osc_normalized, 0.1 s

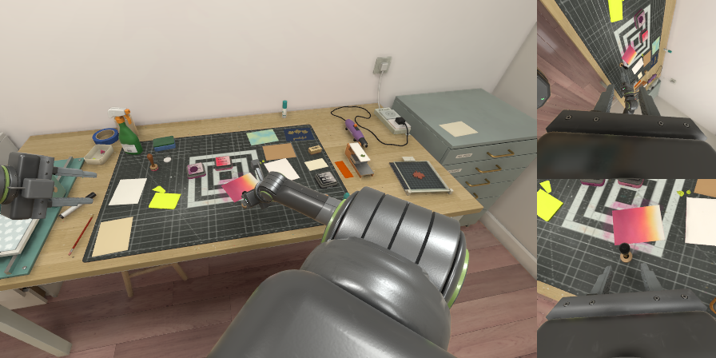R 487 -538 85, 56 -22 -80, -37 -93 0, 50. L 629 -172 372, -3 -74 -67, 26 -65 71, 44. Camera 102 -72 764, 41 -59 -69, -83 -57 0

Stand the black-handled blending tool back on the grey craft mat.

[-0.018, 0.009, 0.029, 0.000, 0.000, 0.000, 0.08, 0.000, 0.000, 0.000, 0.000, 0.000, 0.000, 0.20]
